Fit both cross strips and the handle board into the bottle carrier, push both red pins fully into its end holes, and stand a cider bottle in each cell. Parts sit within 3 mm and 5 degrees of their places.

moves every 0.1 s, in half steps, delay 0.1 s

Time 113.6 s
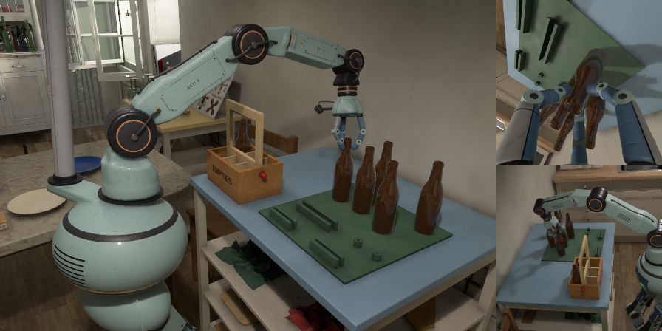C523 R581599529503594466582517555026t500479646i519510646m482510647e502525515

Ri486493493
Rt500510496
hold
Ri485493493m514492493
hold
Ri485492492m514492492
R500494500
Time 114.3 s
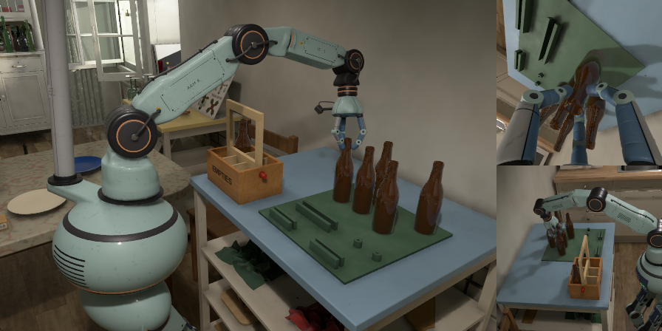C523 R581599529503594466582517555024t500480646i518510646m483510646e502525515

R499488502
R494478504500502500500
R488468508500506500500
R474456514500510500500
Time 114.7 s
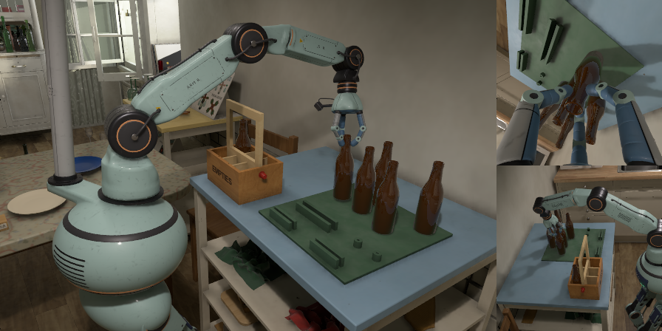C523 R581596530503594466583517554024t500480646i519509646m483510646e501524515

R457446522501516498500
R440440530501522498500
R427436540501528498500
R417440544501532498500
